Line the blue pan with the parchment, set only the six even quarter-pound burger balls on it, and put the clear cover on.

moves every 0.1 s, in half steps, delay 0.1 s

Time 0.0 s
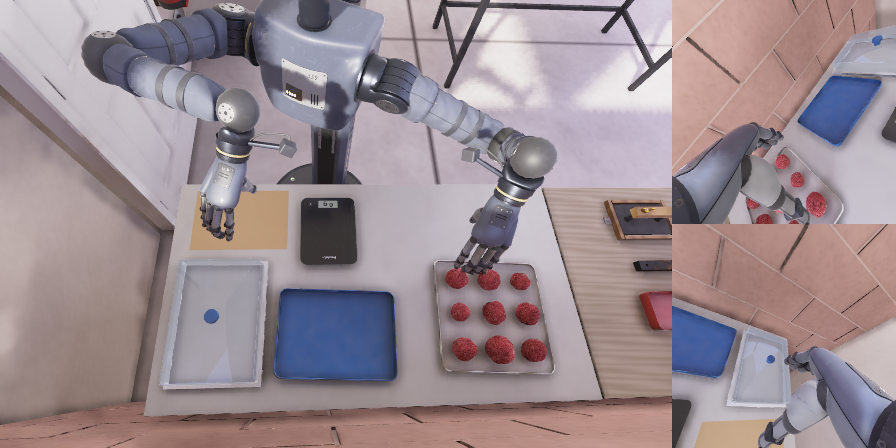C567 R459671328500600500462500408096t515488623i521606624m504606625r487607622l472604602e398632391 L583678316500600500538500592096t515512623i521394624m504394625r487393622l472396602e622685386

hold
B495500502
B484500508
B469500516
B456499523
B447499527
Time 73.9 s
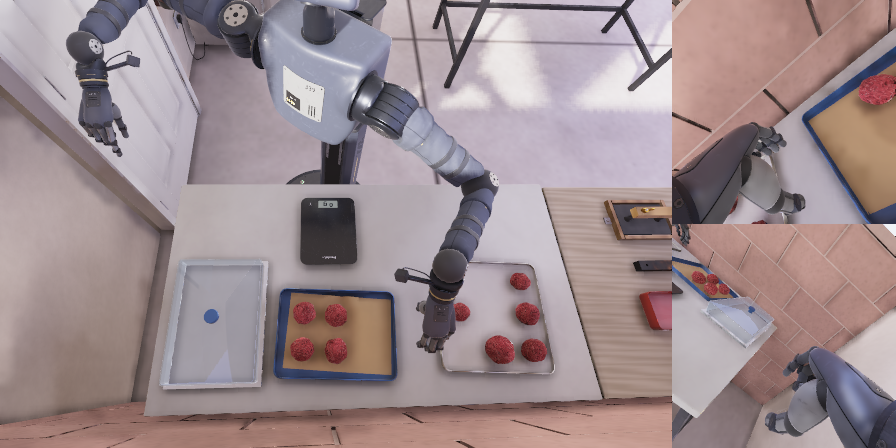C567 R370697388504597474513474404039t515510625i515584626m506544574r490540566l479539560e380662500 L570729277499600500502500600073t515497625i521409625m504409625r488408622l474411609e610705368

L609504482
L609504482e509490511
L609504484
L609502482
L609502482
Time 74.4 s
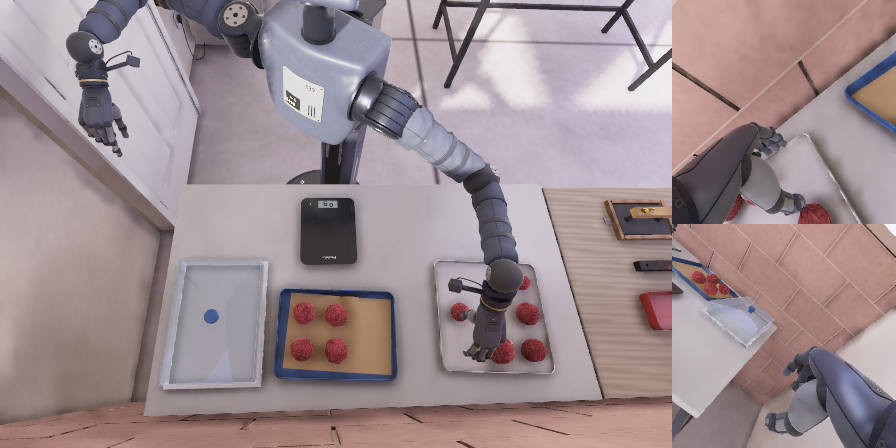C567 R370697388504597474513474404039t515510625i515584626m506544574r490540566l479539560e380662500 L600730272499600500502500600073t515497625i521409625m504409625r488408622l474411609e612704372

L607504482
L607504482
L609502482
L605504484
L597504485
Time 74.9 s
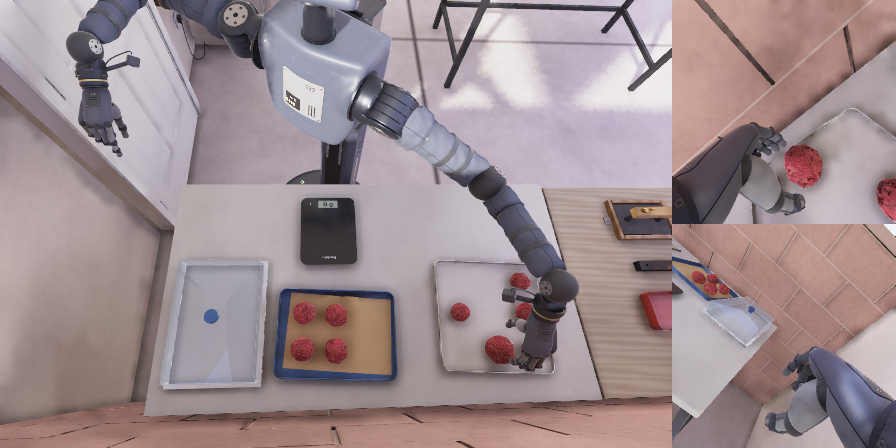C567 R370697388504597474513474404039t515510625i515584626m506544574r490540566l479539560e380662500 L630731267499600500502500600073t515497625i521409625m504409625r488408622l473411609e612699365

L577502488
L552502493
L526500497
hold
L500500500
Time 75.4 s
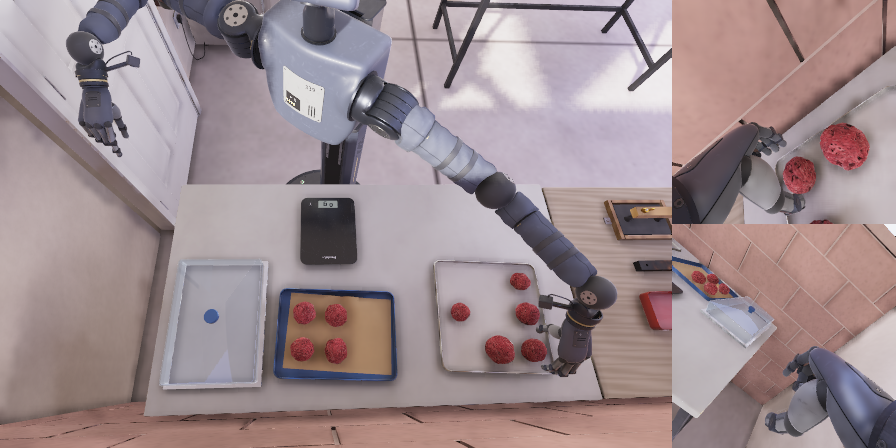C567 R370697388504597474513474404039t515510625i515584626m506544574r490540566l479539560e380662500 L648732264499600500502500600073t515497625i521409625m504409625r488408622l474411609e612691356

hold
L500502500
L500520498
L498540498
L498554498
L500558498
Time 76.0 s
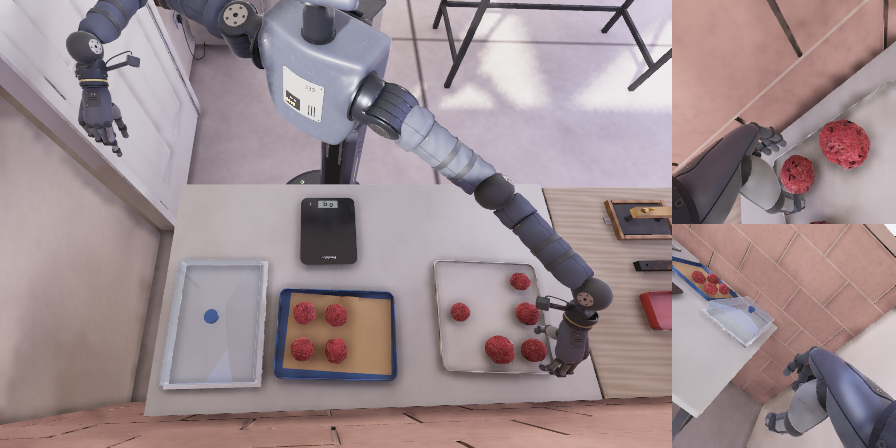C567 R370697388504597474513474404039t515510625i515584626m506544574r490540566l479539560e380662500 L648736264500600500502500600073t515497625i521409625m504409625r488408622l473411609e611692356

L500552500
L500540500
L500522500
hold
hold
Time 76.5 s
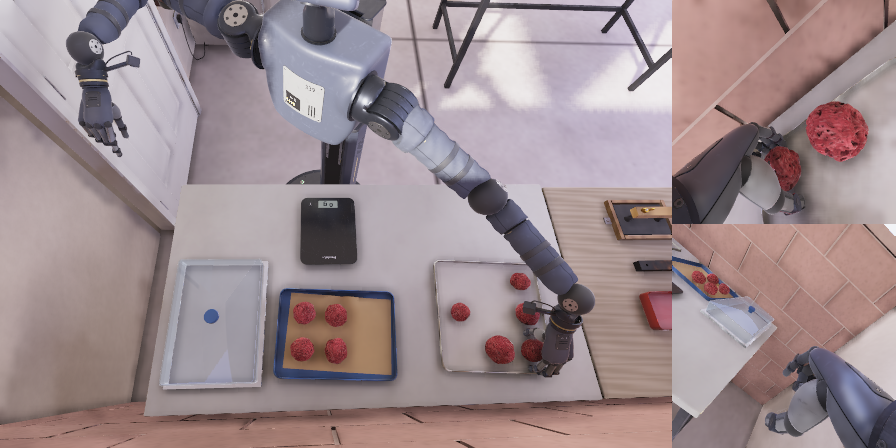C567 R370697388504597474513474404039t515510625i515584626m506544574r490540566l479539560e380662500 L647748264499600500502500600073t515497625i521409625m504409625r488408622l474411609e608696354

Lt500498500i500503500m500503500r500503500l499502500
Lt500489500i500512500m500512500r500511500l499510500
L500500500i500512500r500511500l499509500
Lt500490500i500510500m500507500r500511500
Lt500497500m500505500r500505500
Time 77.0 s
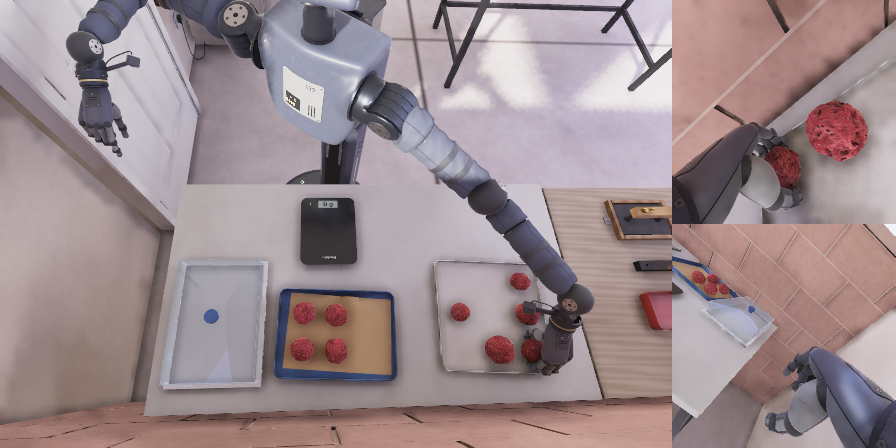C567 R370697388504597474513474404039t515510625i515584626m506544574r490540566l479539560e380662500 L648748264500600500502500600053t515488625i521420625m504420625r488418622l473421610e609696354

Lt500498500r500503500
Lt500497500
Lt500498500i500502500r500506500l500505500
L500498500t500497500i500503500r500507500l500506500
L500480500t500497499m500502499l500506500e510488509
L500454500t500496499i500503499r500503500
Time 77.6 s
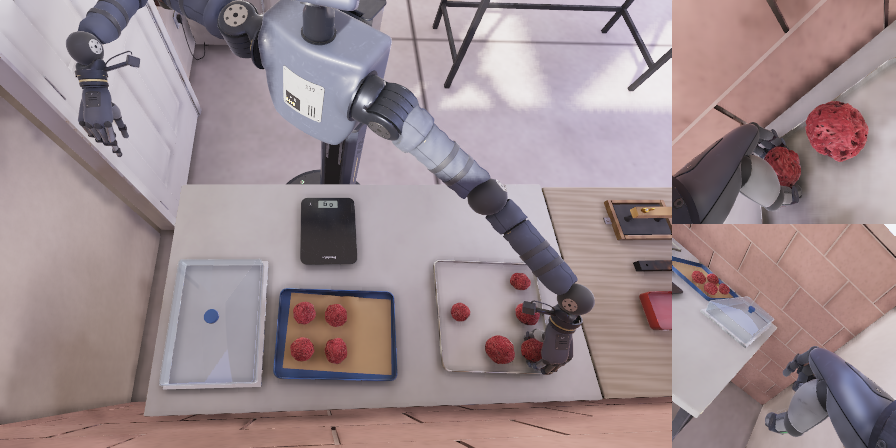C567 R370697388504597475513474404039t515510625i515584626m506544574r490540566l479539560e380662500 L647747264499600500502500600047t516486625i521424626m504423626r488427622l473426609e609695355

L496430500m500502500r500502500
L488420501
L464426500l500501500
L436442498r500502499
L414468499
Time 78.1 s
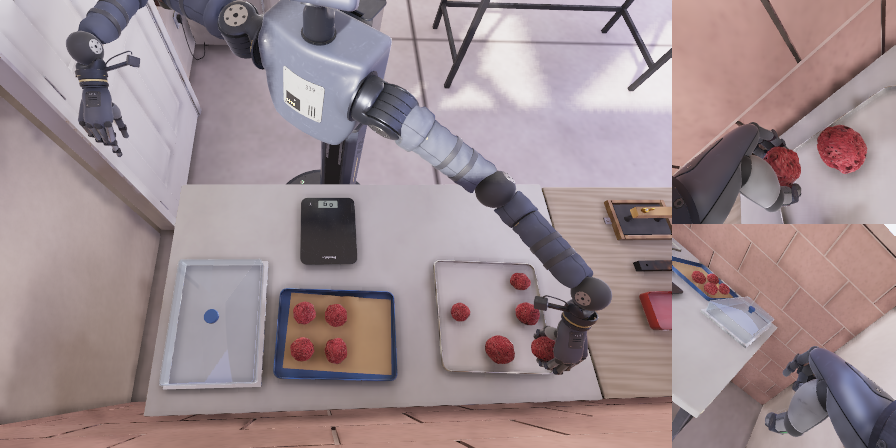C567 R370697388504597474513474404039t515510625i515584626m506544574r490540566l479539560e380662500 L644731264500600500502500600044t516484624i521426625m503424625r488429622l473428609e612692358

L400488500t499498500
L394500500
L392500498t499499500i500501501
L392500498e500506508
L392498498l500501500
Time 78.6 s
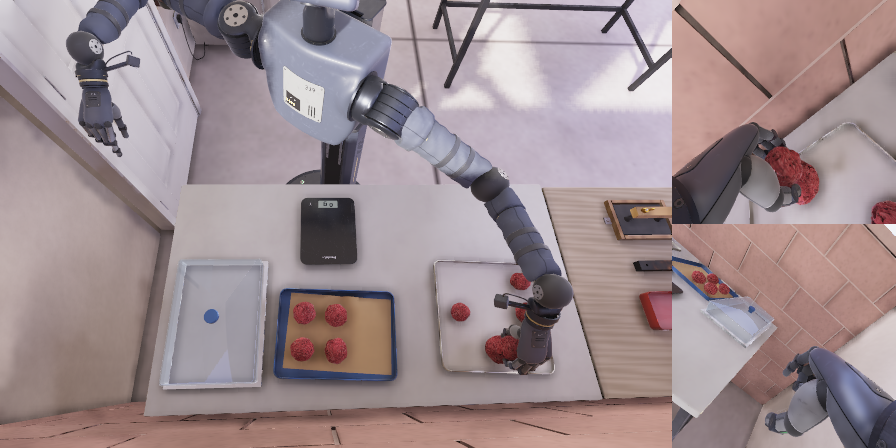C567 R370697388504597475513474404039t515510625i515584626m506544574r490540566l479539560e380662500 L618727263500600500502500600045t515485624i521426625m503425625r488430621l473429609e612698364

L392500500t500498500m501502500r500502500
L392498500
L394498498
L394498498i500502500l500501500
L394498498
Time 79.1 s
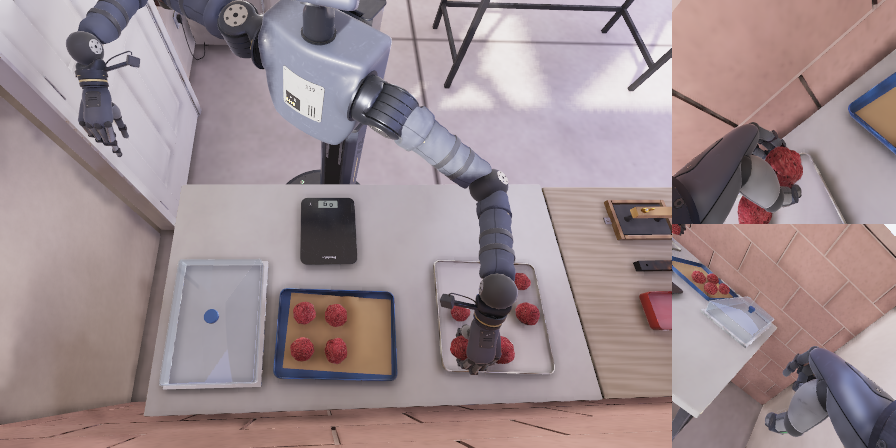C567 R370697388504597475513474404039t515510625i515584626m506544574r490540566l479539560e380662500 L588727263500600500502500600045t515486624i521426626m504425626r488431622l473430609e612697362

L392498498e496466460
L392498498t500497500r500502500
L394498500
L410498499
L432500498e491432455
